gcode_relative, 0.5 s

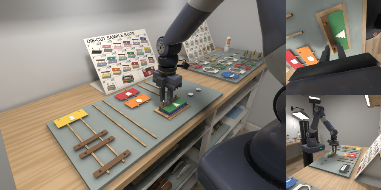R 454 101 62, 0 0 -100, -93 -36 0, 25. Base. Camera -64 402 428, 81 -31 -50, -37 -93 -2

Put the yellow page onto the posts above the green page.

G91 G1 X11.2 Y49.3 Z29.2 A0.0 B0.0 C0.0 S70.3
